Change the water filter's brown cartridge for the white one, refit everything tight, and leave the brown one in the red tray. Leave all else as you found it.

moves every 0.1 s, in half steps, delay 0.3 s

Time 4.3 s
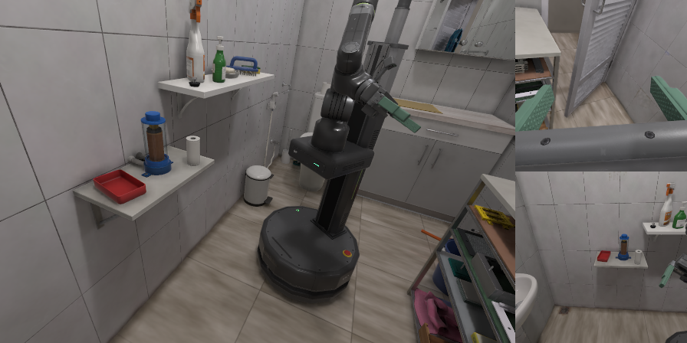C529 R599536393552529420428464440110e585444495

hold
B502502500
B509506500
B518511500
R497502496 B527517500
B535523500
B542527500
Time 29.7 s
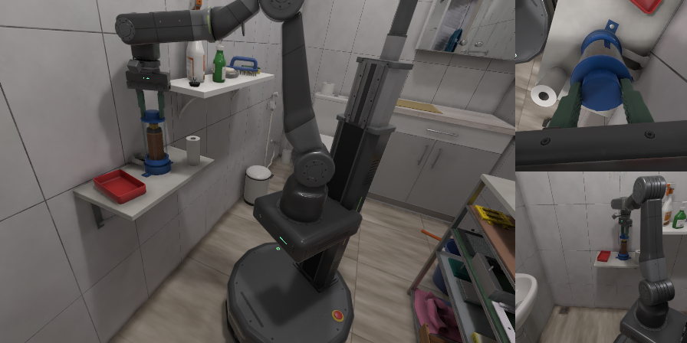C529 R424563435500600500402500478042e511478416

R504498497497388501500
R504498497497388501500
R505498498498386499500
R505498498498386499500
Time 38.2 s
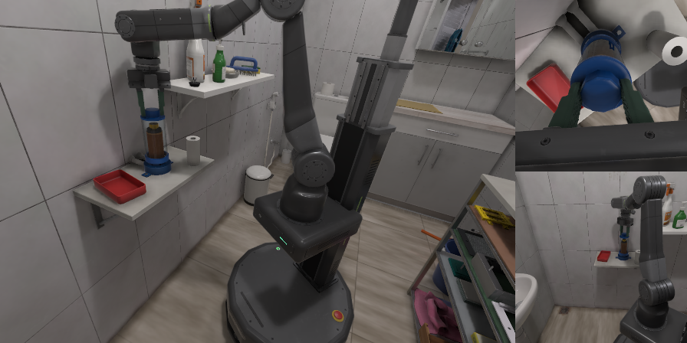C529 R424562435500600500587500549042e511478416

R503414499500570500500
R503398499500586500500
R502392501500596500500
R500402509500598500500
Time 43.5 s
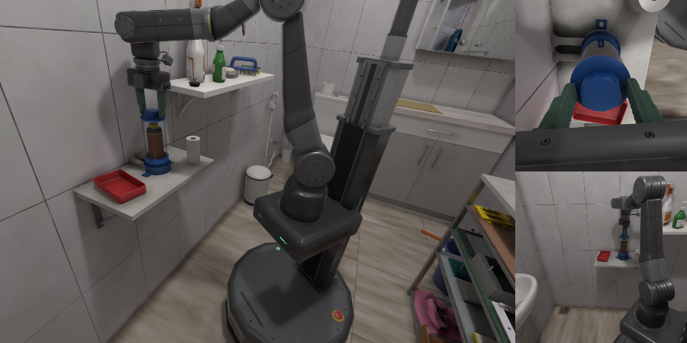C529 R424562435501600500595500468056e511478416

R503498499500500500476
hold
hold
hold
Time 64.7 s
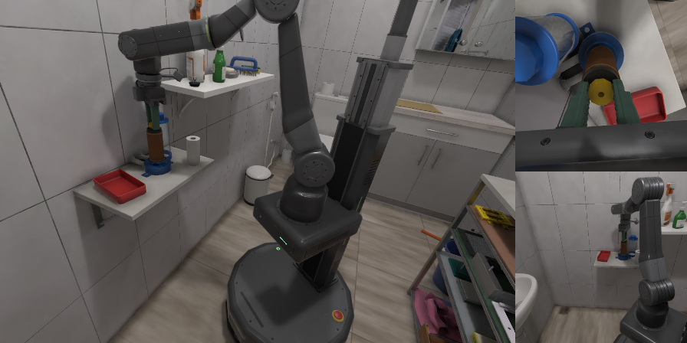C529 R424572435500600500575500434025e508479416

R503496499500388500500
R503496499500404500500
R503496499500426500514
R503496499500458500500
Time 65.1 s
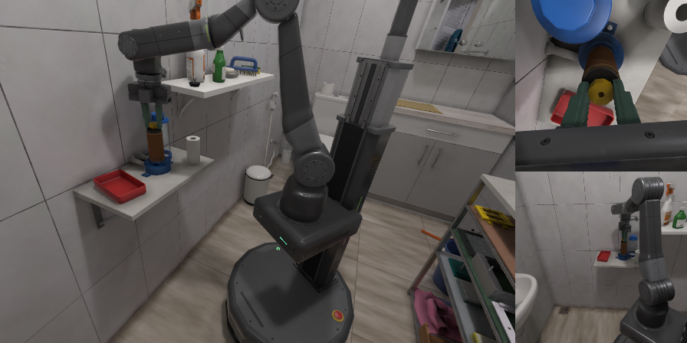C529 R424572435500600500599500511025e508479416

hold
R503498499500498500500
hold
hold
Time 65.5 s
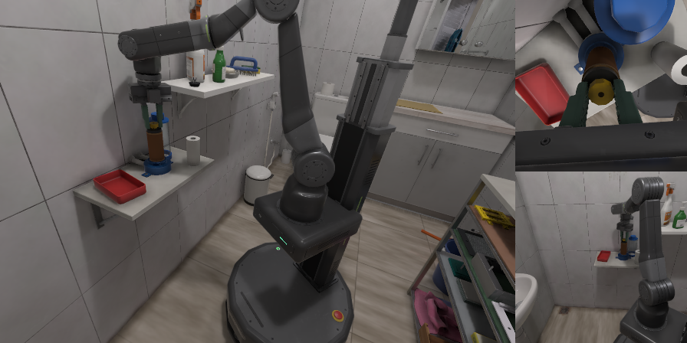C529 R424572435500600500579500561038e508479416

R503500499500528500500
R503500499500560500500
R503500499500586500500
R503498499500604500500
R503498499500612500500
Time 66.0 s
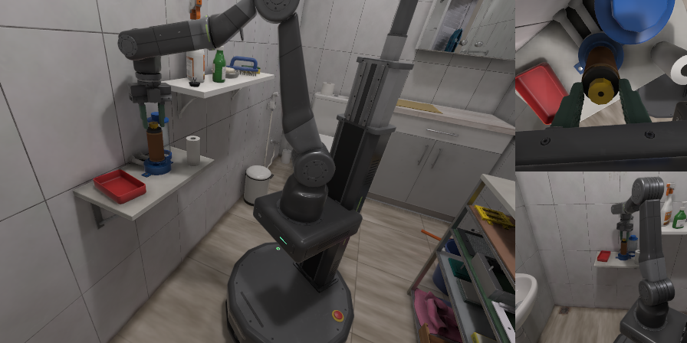C529 R424572435500600500583500556039e508479416

R503498499500614500500
R503498499500614500500
R500498500500612500500
R500498500500612500500
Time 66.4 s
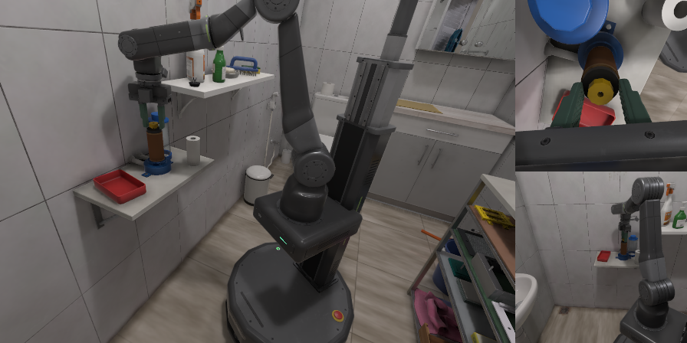C529 R424572435500600500599500488039e508479416

R503498499500614500500
R503498499500614500500
R503498499500614500500
R503500499500614500500
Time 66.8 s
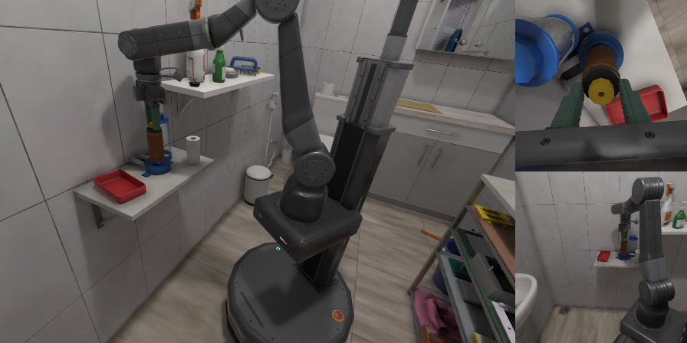C529 R424572435500600500558500418039e508479416

R503500499500614500500
R503498499500612500500
R503498499500612500500
R501498498500614500500
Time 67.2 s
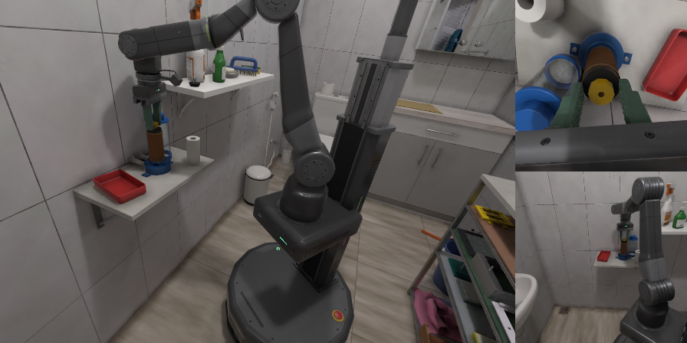C529 R424572435500600500477500403039e508479416

R501498498500614500500
R503498499500614500500
R503498499500614500500
R502498501500614500500
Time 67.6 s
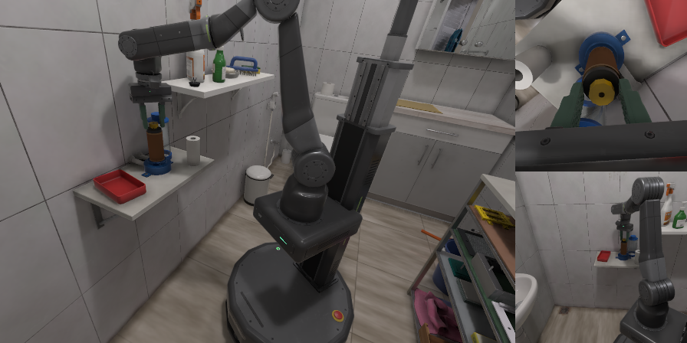C529 R424572435500600500412500452039e508479416

R502500501500612500500
R503500499500612500500
R503498499500610500500
R503498499500596500500
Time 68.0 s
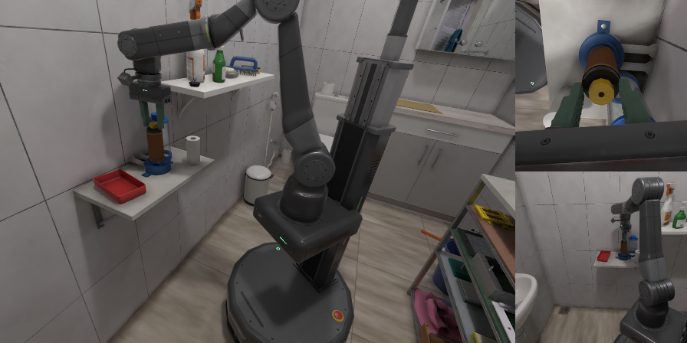C529 R424572435500600500406500533039e508479416

R503498499500574500500
R503498499500542500500
hold
R501498498502502501500
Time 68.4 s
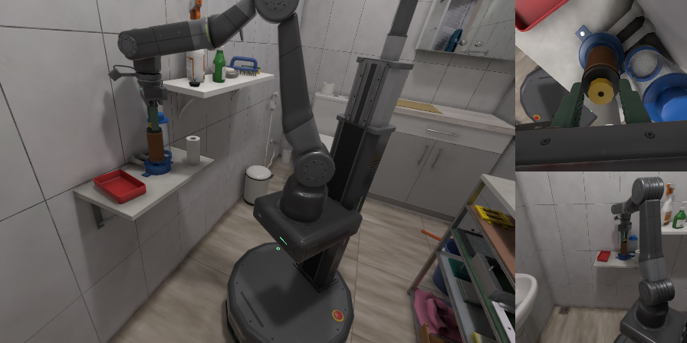C529 R424572435500600500456500590039e508480416

R501498498502500501476
R503498499500500500500
hold
hold
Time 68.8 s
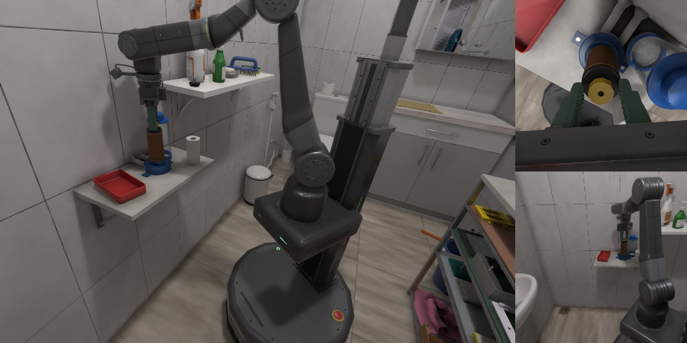C529 R424572435500600500474500597039e508479416

hold
hold
R503500499500472500500
R503500499500440500500
R503500499500414500500
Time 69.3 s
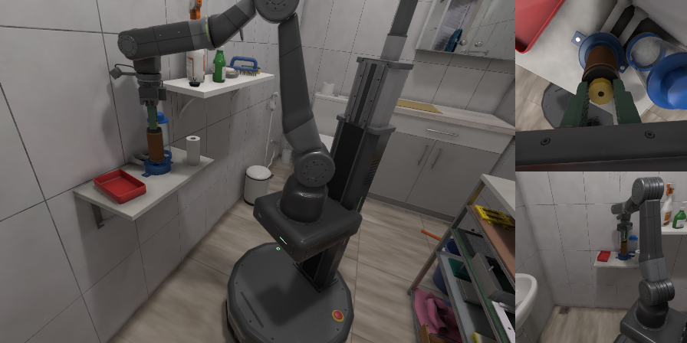C529 R424572435500600500474500597026e508479416

R503500499500396500500
R503500499500388500500
R503500499499386502500
R503500499499386502500
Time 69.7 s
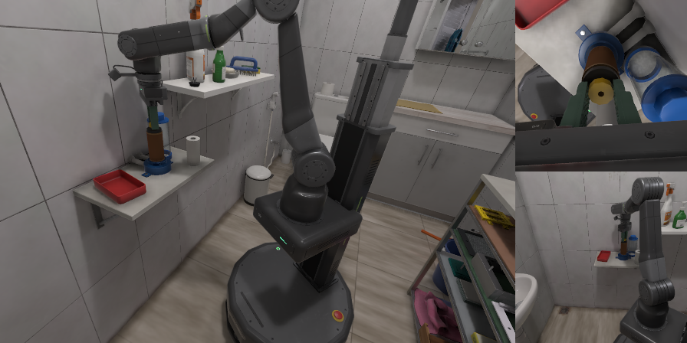C529 R424572435500600500440500580026e508479416

R503500499500386500500
R503500499498388499500
R503500499497388501500
R503500499498386499500
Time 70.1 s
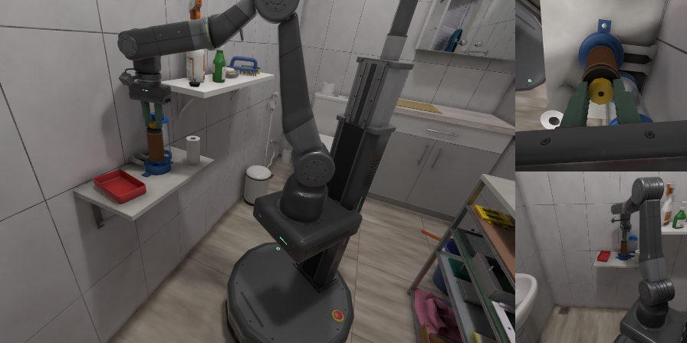C529 R424572435500600500400500509026e508479416

R503498499498386499500
R503498499498386499500
R503498499498386499500
R503498499498386499500
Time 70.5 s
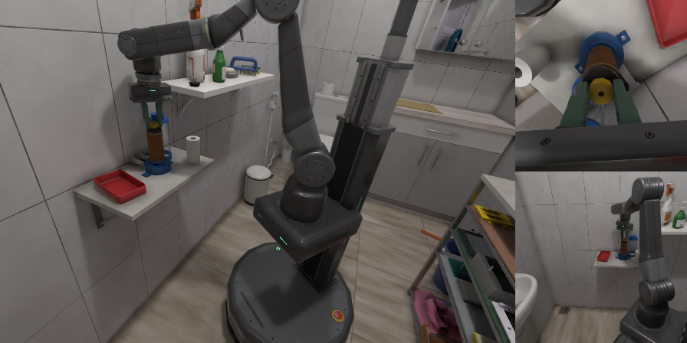C529 R424572435500600501426500432026e508479416

R503498499498386499500
R503498499498386499500
R503498499498388499500
R503498499498388499500
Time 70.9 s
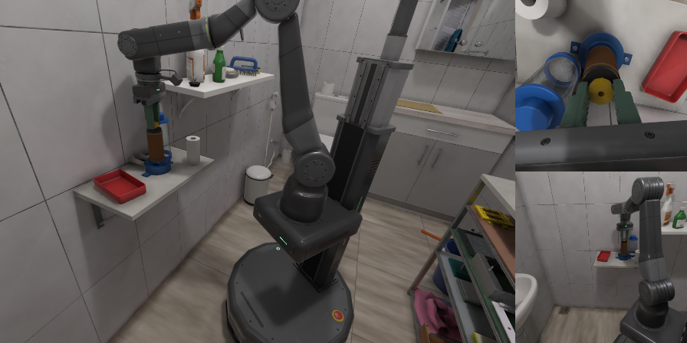C529 R424572435500600500501501400026e508479416

R503498499498386499500
R503498499498386499500
R503498499500386500500
R503498499500386500500
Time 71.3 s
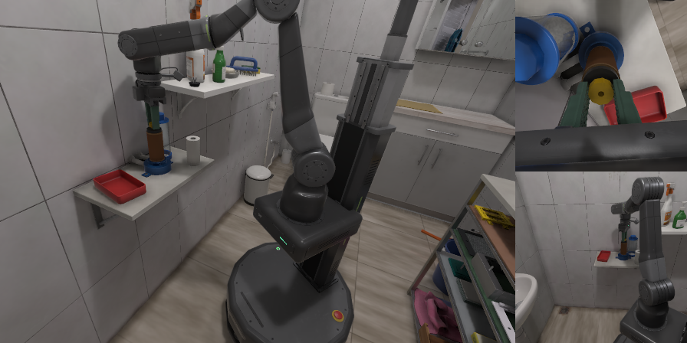C529 R424572435500600500575501434026e509479416

R503498499500390500500
R503498499500404500500
R503498499500426500513
R503498499500458500500
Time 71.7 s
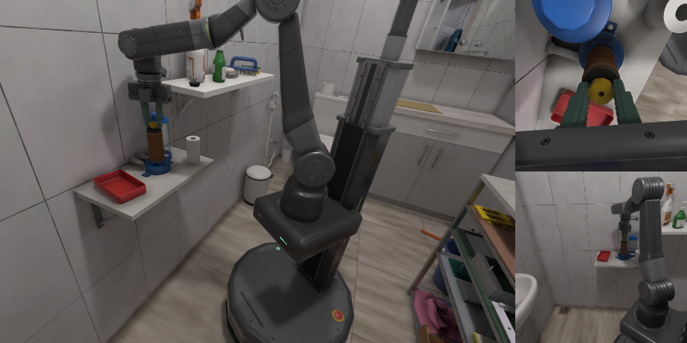C529 R424572435500600500599500511026e509479416

R503498499500484500500
hold
hold
hold
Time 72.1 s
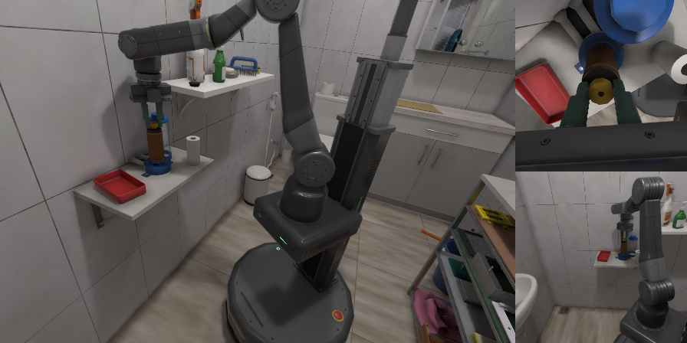C529 R424572435500600500579500561026e509479416

hold
hold
R503500499500528500500
R503500499500560500500
R502500501500588500500
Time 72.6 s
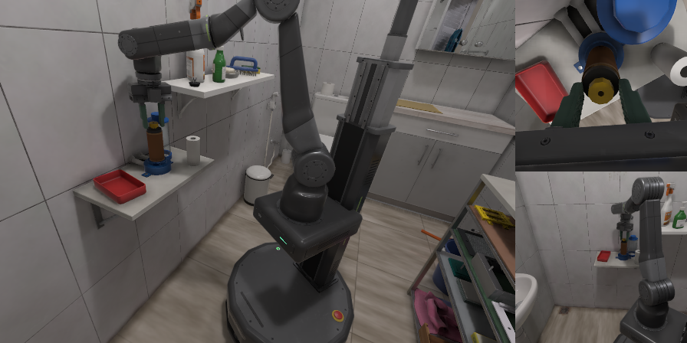C529 R424572435500600500578500562039e509479416

R502498501500604500500
R503498499500612500500
R501498498501612498500
R501498498501612498500
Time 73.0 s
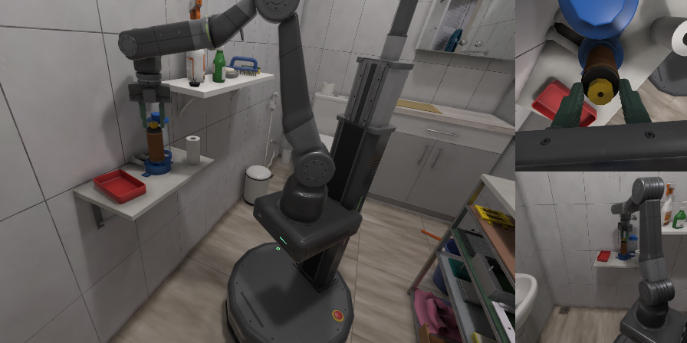C529 R424572435500600500598500518039e508479416

R503498499500614500500
R504498500500614500500
R503498499500614500500
R501500498500614500500
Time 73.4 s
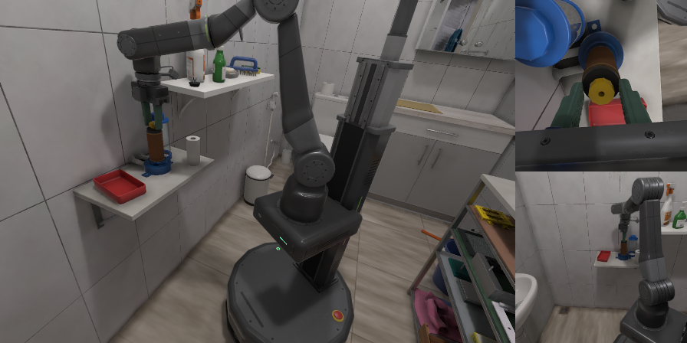C529 R424572435500600500580500440039e508480416

R503500499500614500500
R503498499500612500500
R503498499500612500500
R501498498500614500500
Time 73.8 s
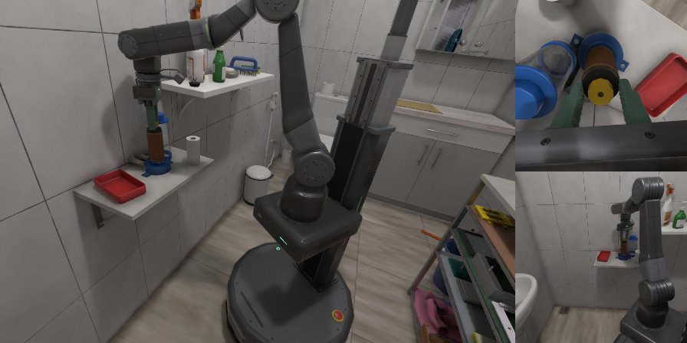C529 R424572435500600500508500400039e508479416

R502498501501614498500
R502498501501614498500
R503498499500614500500
R503498499500614500500
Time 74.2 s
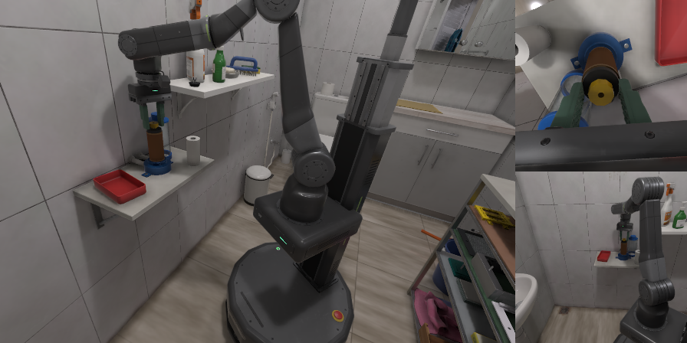C529 R424572435500600500432500427039e508479416

R503498499500612500500
R503500499502612501500
R503500499502614501500
R501498498500614500500
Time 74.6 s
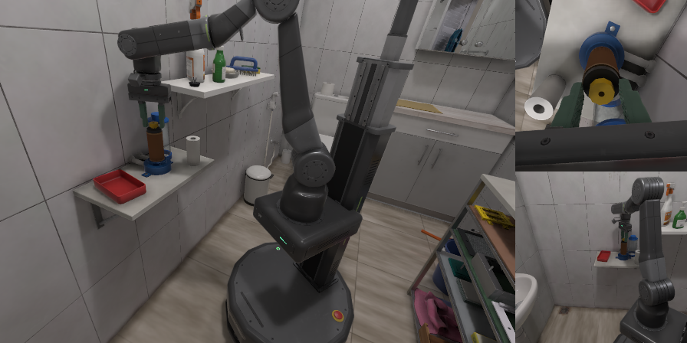C529 R424572435500600500400501502039e508479416

R501498498500610500500
R503498499500596500500
R503498499500574500500
R502498501500542500500
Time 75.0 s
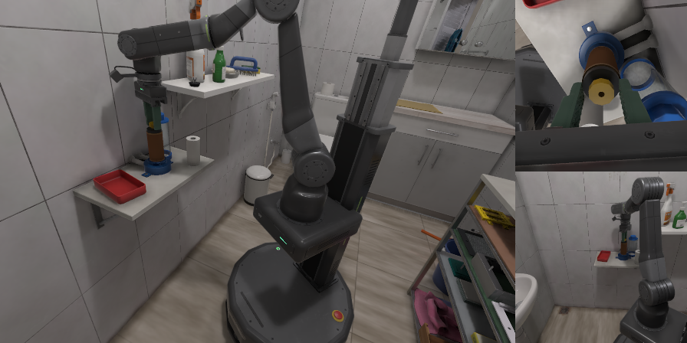C529 R424572435500600500434500575039e508479416

hold
hold
R503498499500500500476
hold
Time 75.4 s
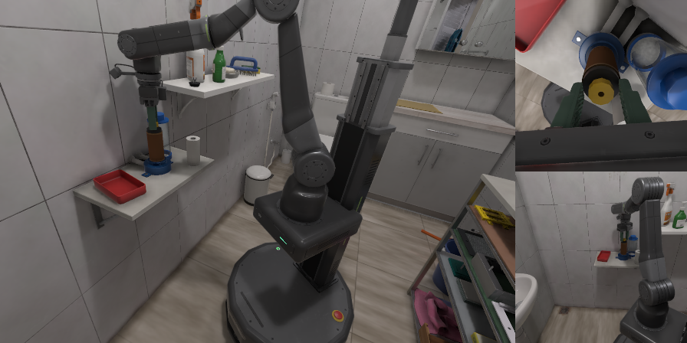C529 R424572435500600500474500597039e508480416

hold
hold
hold
hold
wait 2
